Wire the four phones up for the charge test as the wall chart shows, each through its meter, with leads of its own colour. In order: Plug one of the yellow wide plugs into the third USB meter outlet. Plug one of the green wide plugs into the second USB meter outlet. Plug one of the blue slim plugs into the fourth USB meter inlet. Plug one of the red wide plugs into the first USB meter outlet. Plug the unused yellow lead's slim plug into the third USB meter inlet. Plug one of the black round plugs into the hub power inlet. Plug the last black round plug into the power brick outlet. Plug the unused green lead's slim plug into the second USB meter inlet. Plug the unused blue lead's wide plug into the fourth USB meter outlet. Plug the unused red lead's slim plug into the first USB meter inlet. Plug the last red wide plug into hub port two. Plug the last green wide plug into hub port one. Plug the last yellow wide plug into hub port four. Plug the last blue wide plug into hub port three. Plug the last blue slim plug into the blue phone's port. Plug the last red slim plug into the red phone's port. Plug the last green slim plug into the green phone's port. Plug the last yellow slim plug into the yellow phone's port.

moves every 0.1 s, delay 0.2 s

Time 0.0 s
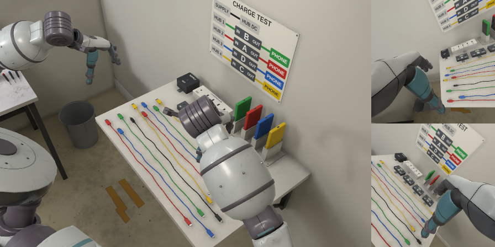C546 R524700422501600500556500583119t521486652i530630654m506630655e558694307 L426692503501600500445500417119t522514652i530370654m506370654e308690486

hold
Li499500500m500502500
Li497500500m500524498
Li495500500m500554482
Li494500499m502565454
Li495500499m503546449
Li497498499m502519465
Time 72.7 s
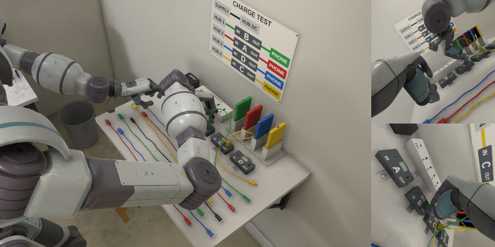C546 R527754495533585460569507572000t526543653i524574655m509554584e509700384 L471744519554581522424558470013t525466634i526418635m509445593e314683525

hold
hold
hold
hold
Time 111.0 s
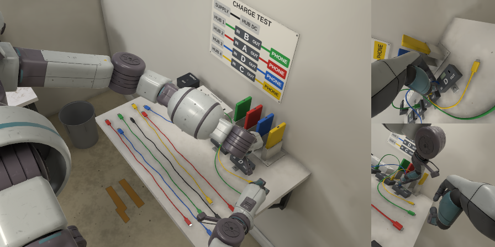C546 R560744398536582545551443564010t524537633i526580635m509555592e487681255 L554754459471588537418497443000t525455653i524428655m509446583e451680481

hold
hold
L499504500t496505500i500497500m500500506
Lt495508500i499494500
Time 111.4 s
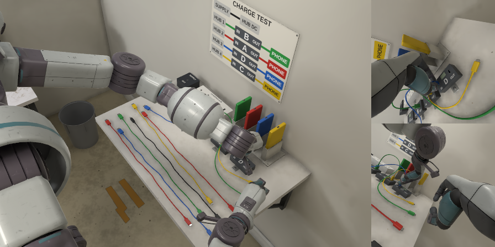C546 R560744398536582545551443564010t524537633i526580635m509555592e487681255 L554754459471588537418497443000t525455653i524428655m509446583e451680481

L500502500t495508500i499494500
Lt498504500m500500503
L500497500t501500500i500499500m500500503
L499499500499499499500t501498500i500501500
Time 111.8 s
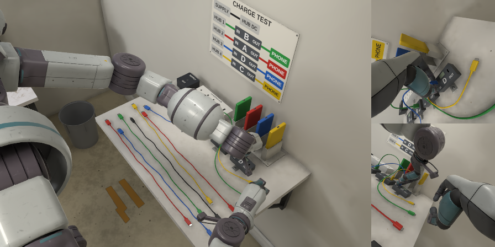C546 R560744398536582545551443564010t524537633i526580635m509555592e487681255 L554756459470588537418496443007t521462653i523423655m509446589e451680481

L498496503498498497500m500500502
L497492505496497495500
L496491507495497493500
L496493507496497494500e489499517
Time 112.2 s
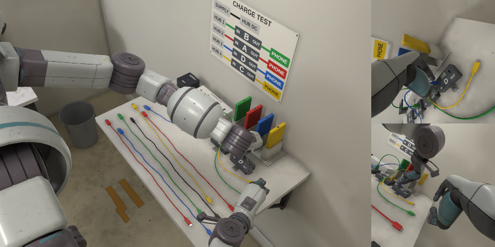C546 R560744398536582545550443564010t524537633i526580635m509555592e487681255 L554754459471589536418497442006t521461653i523422655m509446592e451680482

L497496504497498496500
hold
L500501499500500500500
L500501499
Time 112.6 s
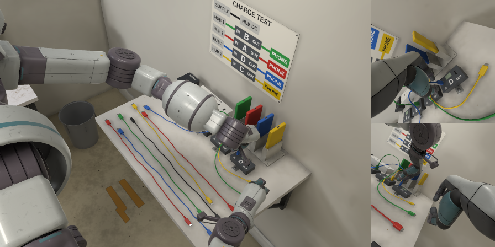C546 R560744398536582545550443564010t524537633i526580635m509555592e487681255 L553751462478593530421501439006t521461653i523423655m509446593e447680489

hold
L500500500
hold
hold
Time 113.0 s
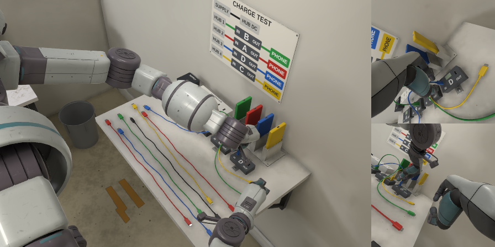C546 R560744398536582545551443564010t524537633i526580635m509555592e487681255 L553751461478593530421501439006t521461653i523423655m509446593e447680489

hold
L500501498
L500501496500501501500
hold
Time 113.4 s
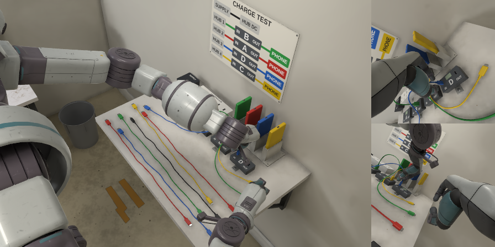C546 R560744398536582545551443564010t524537633i526580635m509555592e487681255 L553751461478593530421501439006t521461653i523423655m509446593e447680489

hold
hold
hold
L500500500
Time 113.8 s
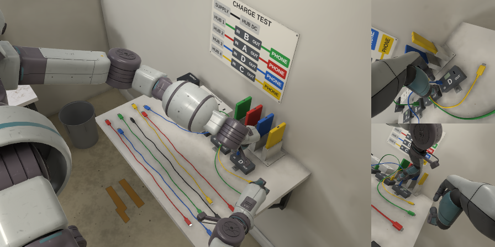C546 R560744398536582545551443564010t524537633i526580635m509555592e487681255 L553751460477593530420500440006t521461653i523423655m509446593e447680488

hold
Lt502492499i502504500
Lt502491499i503508498
Lt502490498i503508498
Lt502490498i502508498
Lt502490497i502508497
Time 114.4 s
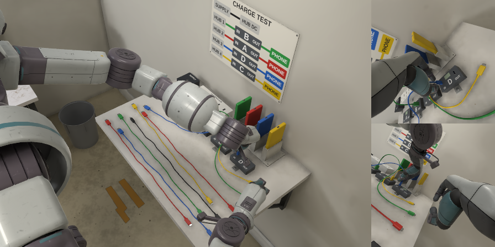C546 R560744398536582545551443564010t524537633i526580635m509555592e487681255 L553751460477593530420500440000t523453653i526428654m509446593e447680488

Lt502489497
Lt502487496
Lt502487495
Lt502485494
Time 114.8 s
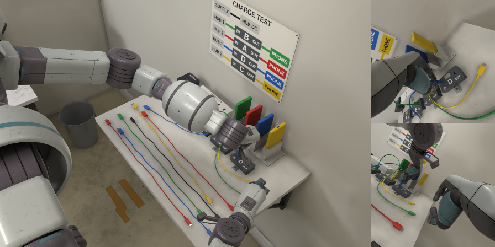C546 R560744398536582545551443564010t524537633i526580635m509555592e487681255 L553751460477593530420500440000t524450652i528430653m509446593e447680488

Lt501485494
hold
hold
hold
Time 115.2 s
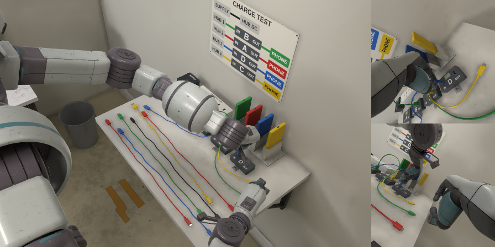C546 R560744398536582545551443564010t524537633i526580635m509555592e487681255 L553751460477593530420500440000t524447651i528428654m509446593e447680488

hold
Lt498516502i497497501
Lt497519503i496494502
Lt497520503i496493502
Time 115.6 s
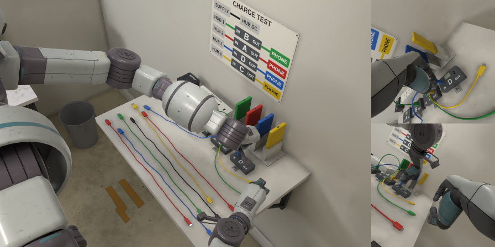C546 R560744398536582545551443564010t524537633i526580635m509555592e487681255 L553751460477593530420500440000t523447651i528427654m509446593e447680488

Lt499506501i497497501
Lt500498499i499501499
Lt501495499
L503500501
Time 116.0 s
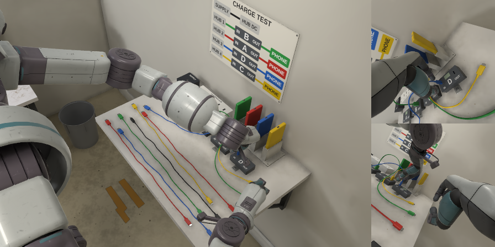C546 R560744398536582545551443564010t524537633i526580635m509555592e487681255 L553751460477593530420500440011t520466654i523421656m509446593e447680488

L505500501
L504500501
hold
hold
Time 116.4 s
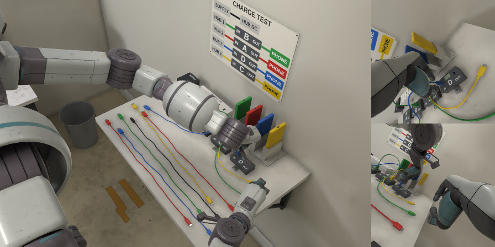C546 R560744398536582545551443564010t524537633i526580635m509555592e487681255 L554751461477593530420500440006t521461653i524423655m509446593e448680487

hold
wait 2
L498500498
L497500496
L497500497
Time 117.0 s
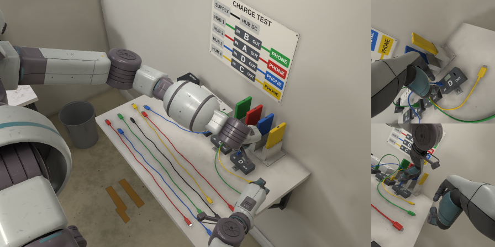C546 R560744398536582545551443564010t524537633i526580635m509555592e487681255 L554751461477593530420500440006t521461653i524423655m509446593e448680487

hold
hold
hold
hold
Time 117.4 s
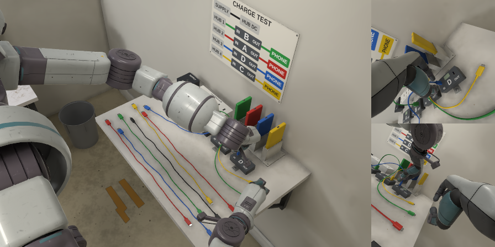C546 R560744398536582545551443564010t524537633i526580635m509555592e487681255 L553751460477593530420500440006t521461653i524423655m509446593e447680488

hold
Lt501496501i502503500
L500500500500500499500t502492499i503508498
Lt502490499
Lt502489498i502508498
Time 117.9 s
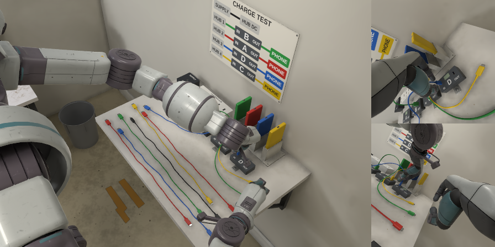C546 R560744398536582545551443564010t524537633i526580635m509555592e487681255 L553751460478593530420500440000t522457653i525427654m509446593e447680488

Lt502489497i502508497
Lt502487496
Lt502486495
Lt502487496
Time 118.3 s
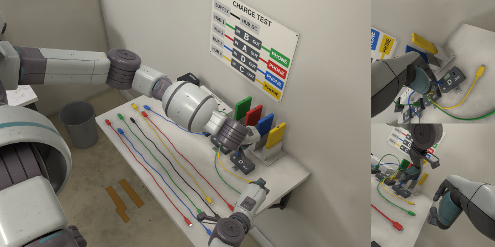C546 R560744398536582545551443564010t524537633i526580635m509555592e487681255 L553751460478593530420501440000t524451653i528430653m509446593e447680488

Li502508497
Li501508497
hold
hold
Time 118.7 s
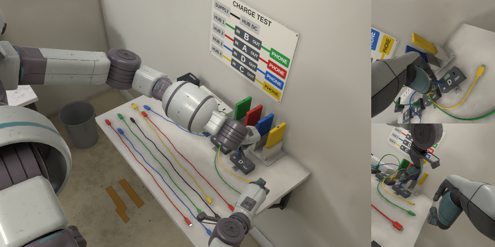C546 R560744398536582545551443564010t524537633i526580635m509555592e487681255 L553751460478593530420501440000t524449652i529429653m509446593e447680488

hold
L499502500
L499503500500499500500
L498503500500497500500
L498504500500496501500
L498505500500501501500
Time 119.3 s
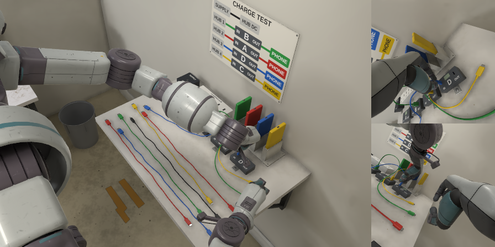C546 R560744398536582545551443564010t524537633i526580635m509555592e487681255 L553751460478593530421501439000t524449652i529428653m509446593e447680487

L498506500500507501500
L498508501500505500500
L498510501499499500500
L499511501499497501500
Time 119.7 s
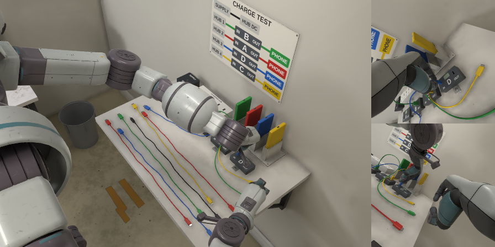C546 R560744398536582545551443564010t524537633i526580635m509555592e487681255 L553751459478593531419501441000t524449652i529428653m509446593e447681488

L499512500t502490497i500508498
Lt503490497
hold
L498509501500500501500
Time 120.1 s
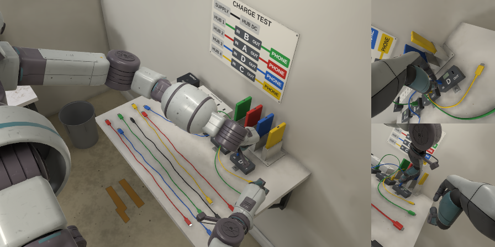C546 R560744398536582545551443564010t524537633i526580635m509555592e487681255 L553752460478593530420501440000t524448652i528427653m509446593e447681487

hold
hold
L499506500t498512501i496498501e501498500
L499504500t497518501i494493502
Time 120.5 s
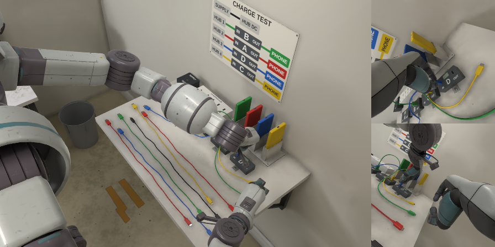C546 R560744398536582545551443564010t524537633i526580635m509555592e487681255 L553752460479593530420501440000t524448652i528427654m509446593e447682487

L500503500t498523500i494489501
Lt499514500i495488500
Lt500505500i498493499
Lt501499501i500499500
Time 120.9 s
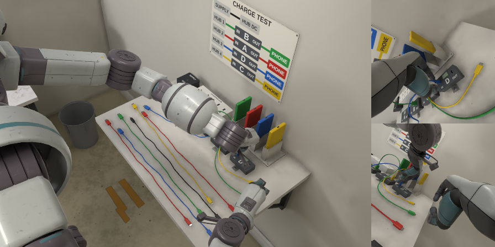C546 R560745398536582545551443564010t524537633i526580635m509555592e487681255 L553753459478593530420500440015t521467653i523418655m509446593e447681488

Li500502500m499500500
Lt500499500
L500500500
L500499500
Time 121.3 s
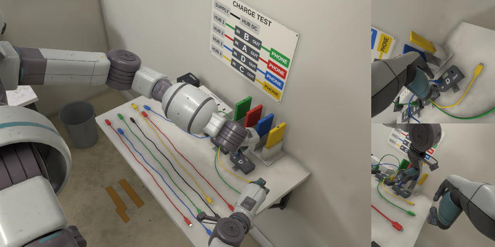C546 R560744398536582545550443564010t524537633i526580635m509555592e487681255 L553753459478593530420500440018t521469654i522415655m508446593e447681487

L501492498
L503484494
L505472490m501500500
L505463487e510483498
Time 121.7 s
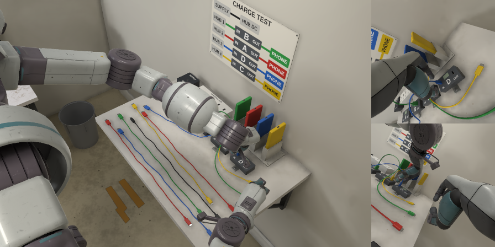C546 R560744398536582545550443564010t524537633i526580635m509555592e487681255 L553749459478593530420500440017t521468653i522415655m508446593e448679487

L501456484e510480500
L496457481499500500500e507482502
L488468482494500496500
L481481485489500492500
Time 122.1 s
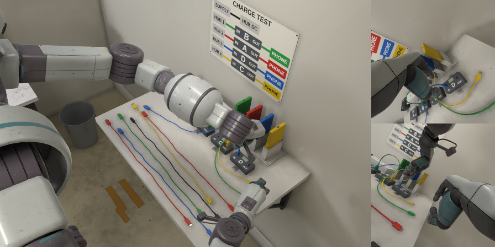C546 R560744398536582545550443564010t524537633i526580635m509555592e487681255 L554735453478593530420501440017t521468653i522415655m509446593e450674487

L473492488486499490500
L469497488485499490500
L467500487485500490500e464522527
L469501487486500491500e465520524
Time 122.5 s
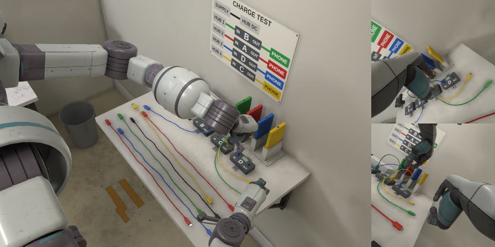C546 R560744398536582545550443564010t524537633i526580635m509555592e487681255 L546727446489598516420501440017t521468653i522415655m509446593e444676495

L480501491491500494500
L492502496
hold
L501502500499500501500
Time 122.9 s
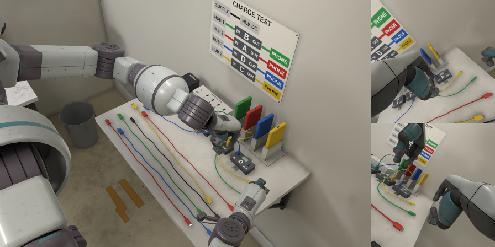C546 R560744398536582545550443564010t524537633i526580635m509555592e487681255 L537727441501600501420501440017t521468653i522415655m509446593e431683504

hold
hold
hold
hold
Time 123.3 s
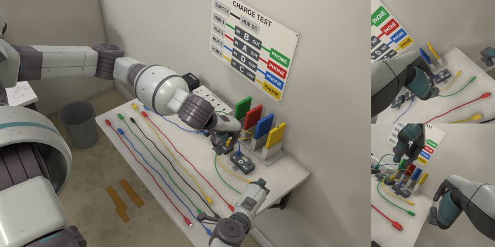C546 R560744398536582545551443564010t524537633i526580635m509555592e487681255 L537728441500600500420500440017t521468653i522415655m509446593e431684504

hold
hold
L500501500
L500502500
hold
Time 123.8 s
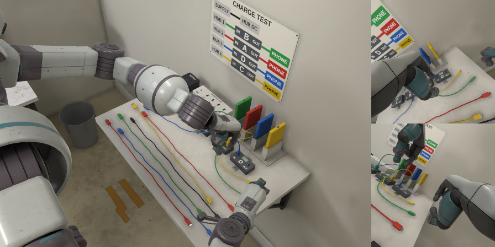C546 R560744398536582545551443564010t524537633i526580635m509555592e487681255 L537728441500600500420500440017t521468653i522415655m509446593e431684504

hold
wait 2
Lt500505501i500494501
Lt500518503i499479502
Lt500532501i499469500
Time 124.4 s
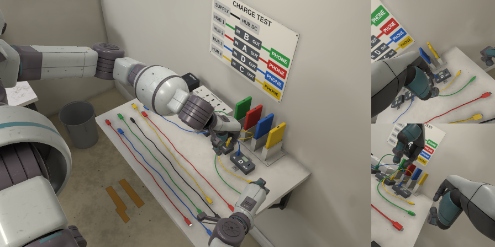C546 R560744398536582545551443564010t524537633i526580635m509555592e487681255 L537728441500600500420500440018t521468653i522415655m509446593e431684504

Lt501534498i500465496
Lt500527496i500476496
hold
hold
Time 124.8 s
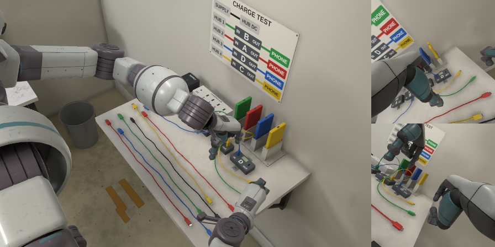C546 R560744398536582545551443564010t524537633i526580635m509555592e487681255 L537728441500600500420500440071t521503654i522377654m509446593e431684504

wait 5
Rt500498503i499503504
Rt500488513i497515514
Rt500473520i496533519
Rt499462516i497537512
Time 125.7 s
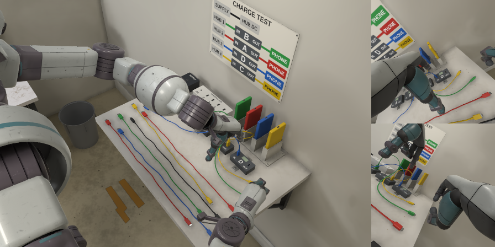C546 R560744398536582545551443564013t524535635i525583639m509555592e487681255 L537728441500600500420500440085t521513652i521370653m509446593e431684504

Rt499466506i500527502
Rt498479499i501514498
Rt498489497i500507498
hold
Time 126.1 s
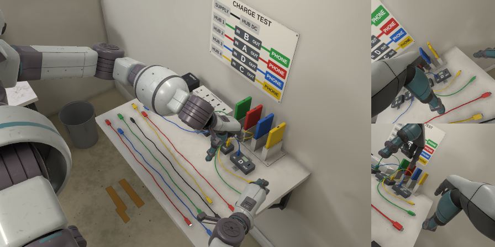C546 R560744398536582545551443564075t523493654i522624654m509555592e487681255 L537728441500600500420500440085t521513652i521370653m509446593e431684504

Rt499497499
Rt500499500i500501500
hold
hold
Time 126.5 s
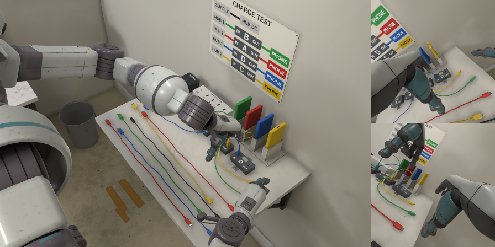C546 R560744398536582545551443564085t521486651i522629653m509555592e487681255 L537728441500600500420500440085t521513652i521370653m509446593e431684504

R492486510501500504500t500510502i500489502 L486500514t501492501i500510502
R484473520502499509500t500513502i500488502 L472500528t501488501i500513502e471499526
R477465530503499512500t500514501i500491501 L461501541t500487501i500514501e458498535
R471471535503499514500t500511500i500493500 L458501544t500489500i500511500e454497535
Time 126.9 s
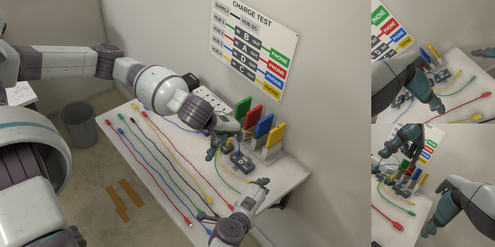C546 R559743399534582545552443564081t522488652i522626654m509555592e488679255 L536728442500600500420500440081t521511652i522373653m509446593e429684505

R467481539503500514500t500510500i500492500 L457503544t500490500i500510500e450497534
R466490541504500514500t500510500i500490500 L458501542t500490500i500510497e449494532
R464498542504499514500t500510500i500490500 L459501541t500490496i501510491e447493529
R465499542503499513500t500510500i500490500 L459501542t501489489i502510486e446491527
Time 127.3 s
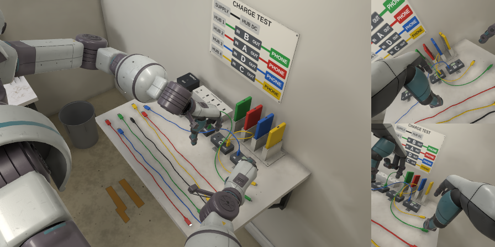C546 R546731415517585549562452562056t522507654i522611655m509555592e499675262 L517729462501600500420501440054t522494653i522393655m509446593e405682523

R464499543503499513500t500509500i500490500 L458501543t502490484i503509484e444489525
R464500542503499513500t500509500i500490500 L457502543500500501500t502493486i502508490e443488522
R464500542504500513500t500509500i501489500 L458501543t501494491i501509496e442486519
R465499542504500513500t500509500i501489500 L458501542t500492496i501509500e441483516
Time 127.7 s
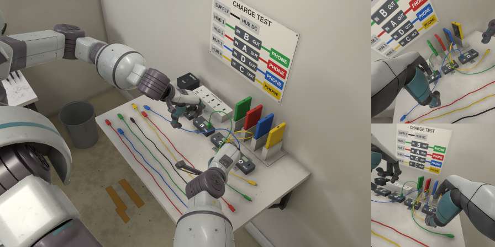C546 R530731432500584554570462560037t522519654i522598655m509555592e503687274 L500729478501600500420501440032t524479640i525408637m509446593e382679533

R464501542503499514500t500509500 L458502542t500490498i501505500e440482514
R465500542503499513500t500504500i500495500 L458502542t500492499i501505500e440480511
R465501542503500513500t500504500i500496500 L459504542t500495500e440479507
R465501542504500513500t500501499 L459507542t500499500e442479503
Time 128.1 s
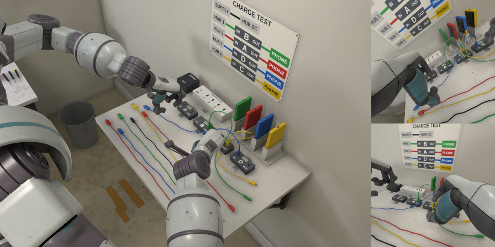C546 R517731447486581557575471559022t521529654i523587655m509555592e503697285 L484729494500600501420501440019t524471634i526416636m509446593e364673538

R465501542504500513500t500506499i501493499m500500499 L462518538t500499500e447484499
R464503542503500513500t500502500i500499500m500500501 L465531534t500498500e455491497
R465501542503500513500t500504499i500496499m500500499 L471541529t500500499i500502499m500500499e465497495
R465503542503500513500t500499500i500502500m500500501 L476546526t500500499i499500500m499500500e474502494
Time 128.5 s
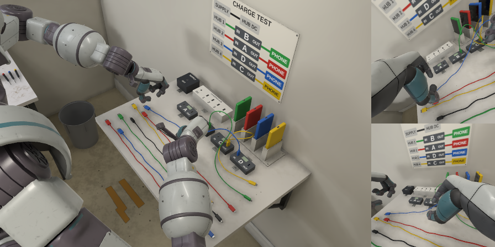C546 R500731467469573561580485558013t522534653i523580654m509555592e500713306 L466735512500600500420500440012t524466633i526420636m509446593e336665539

R465503543504499513500i500502500 L480544522t500499500e480503494
R465508541504500513500 L482539518i500499500
R468509537503500512500 L488523511
R473509531503500510500
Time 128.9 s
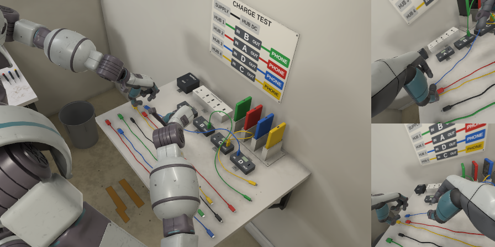C546 R486732483458565564581496558013t522534653i523581654m509555593e496721319 L457750521500600500420500440012t524465633i526420635m508446593e329665537

R485505518502500506500 L500500500
R494503506
hold
hold
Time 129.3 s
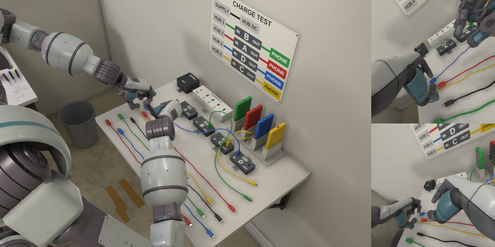C546 R475735496449555566581505559014t522534653i523582654m509555593e488729331 L454756524500600500420500440011t524464633i526420635m508446593e326666537

hold
hold
hold
hold
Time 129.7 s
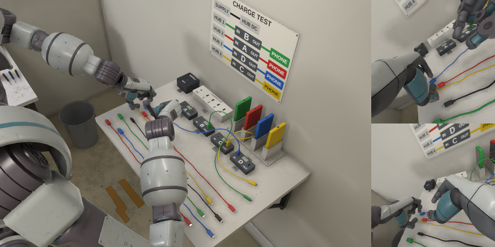C546 R475735495449555566581505558014t522534653i523582654m509555593e488729331 L454756524500600500420500440011t524464633i526420635m508446593e326666537

hold
L500499500
hold
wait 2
L505507495t500497500i500503500
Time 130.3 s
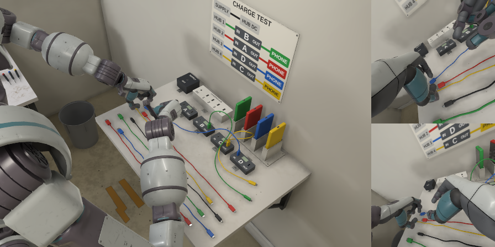C546 R475735495449555566581505558014t522534653i523582654m509555593e488729331 L454756524500600500420500440011t524464633i526420635m508446593e326666537

L510513489t500496500i500505500
L513519485t500496500
L512519487i500503500
L508519491t500498500
L504516495t500500499i500502499m500500499
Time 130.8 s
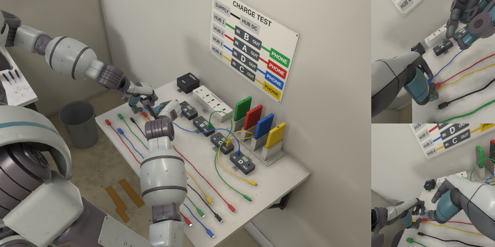C546 R475735495449555566581505558014t522534653i523582654m509555593e488729331 L458761521500600500420500440006t524461633i526424635m508446593e330670536

L501512498t500501500i500501500m501500500
L500509499t500500499i500501500
L500505500t500496499i500503499m500500498
Lt500499500i500501500m499500500
